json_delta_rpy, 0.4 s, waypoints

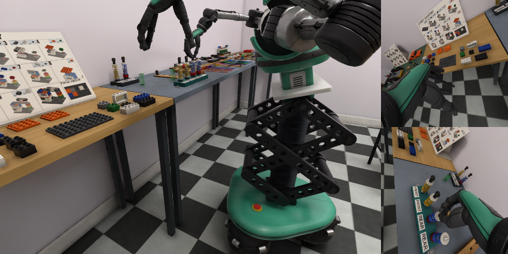R 484 -172 934, 0 -1 -100, 83 55 -1, 3, tips 14 38 124, 23 54 125, 7 57 126, -9 41 57, -21 41 52. L 361 431 1021, -1 -1 -100, -98 -19 1, 96, tips 15 12 123, 21 -106 124, 4 -106 125, -13 -107 122, -28 -104 102. Base. Camera 139 951 1042, 29 -87 -41, -95 -30 -3

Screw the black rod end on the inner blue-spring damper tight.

{"right": {"position": {"x": 3.2, "y": 0.7, "z": -0.4}, "rotation": {"roll": 0.3, "pitch": 0.1, "yaw": -46.8}, "grip": 0.00, "thumb": {"thumb_x": 2.9, "thumb_y": 15.1, "thumb_z": -5.1}, "index": {"index_x": -1.4, "index_y": -6.3, "index_z": -2.5}, "middle": {"middle_x": -0.9, "middle_y": -8.3, "middle_z": -3.4}, "ring": {"ring_x": -1.0, "ring_y": 0.9, "ring_z": -0.6}, "little": {"little_x": 0.3, "little_y": 0.2, "little_z": -0.3}}, "left": {"position": {"x": 0.1, "y": 0.1, "z": 0.0}}, "base": {"forward": 0.0, "left": 0.1, "turn_left": 0.0}}
